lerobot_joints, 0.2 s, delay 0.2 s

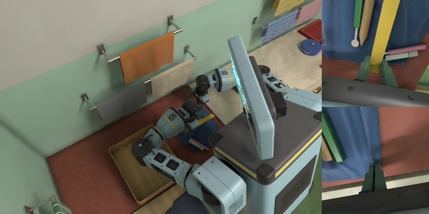R joints 88 32 -82 92 70 -86 -25, 503 -150 21, -1 0 -100, 100 -9 -1, 2. L joints 93 22 -85 112 -107 94 -9, 391 43 83, -1 0 -100, -99 12 1, 23. Torso joints 444. Base. Camera -16 511 1220, 45 -32 -83, -61 -79 -3
{"right_j1.pos": 88.1, "right_j2.pos": 31.6, "right_j3.pos": -82.0, "right_j4.pos": 92.0, "right_j5.pos": 70.0, "right_j6.pos": -86.0, "right_j7.pos": -24.9, "right_grip.pos": 2, "left_j1.pos": 93.0, "left_j2.pos": 22.1, "left_j3.pos": -85.1, "left_j4.pos": 111.6, "left_j5.pos": -106.8, "left_j6.pos": 94.0, "left_j7.pos": -9.0, "left_grip.pos": 21, "t1.pos": 444.4, "forward.pos": 0.0, "left.pos": 0.0, "turn_left.pos": 0.0}

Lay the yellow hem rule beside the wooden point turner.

{"right_j1.pos": 88.1, "right_j2.pos": 31.6, "right_j3.pos": -82.0, "right_j4.pos": 92.0, "right_j5.pos": 70.0, "right_j6.pos": -86.0, "right_j7.pos": -24.9, "right_grip.pos": 0, "left_j1.pos": 92.7, "left_j2.pos": 20.4, "left_j3.pos": -86.7, "left_j4.pos": 109.2, "left_j5.pos": -108.2, "left_j6.pos": 94.6, "left_j7.pos": -8.8, "left_grip.pos": 12, "t1.pos": 444.4, "forward.pos": 0.2, "left.pos": 0.1, "turn_left.pos": 0.0}
